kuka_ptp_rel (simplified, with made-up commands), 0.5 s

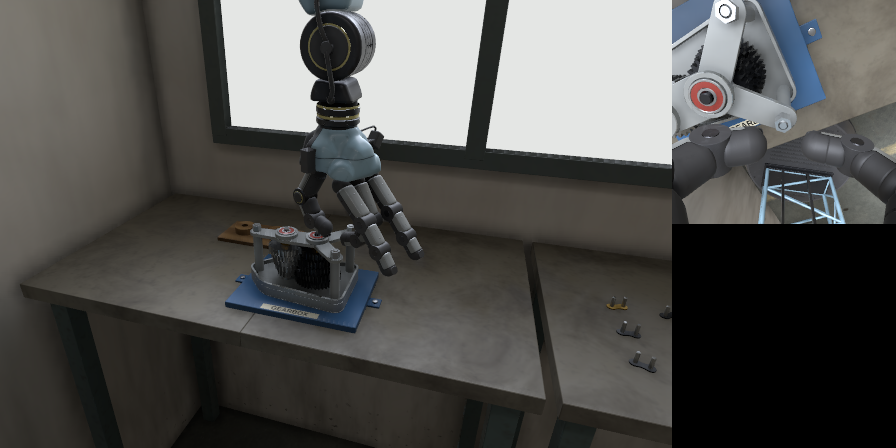R joints -33 62 -13 117 83 12 26, 540 182 144, -1 0 -100, 13 -99 0, 24, tips 0 -24 158, 30 125 157, 0 23 160, -30 124 157. Torso joints 837. Camera 147 -300 463, 57 70 -43, 78 -63 1

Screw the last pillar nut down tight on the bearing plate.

PTP_REL {A1 -14.97, A2 -5.54, A3 -13.55, A4 -1.02, A5 -15.90, A6 12.59, A7 23.33}
GRIP(49.6)
SET_thumb({thumb_x 0.0, thumb_y -8.3, thumb_z 1.0})
SET_middle({middle_x 0.0, middle_y 8.0, middle_z 1.0})
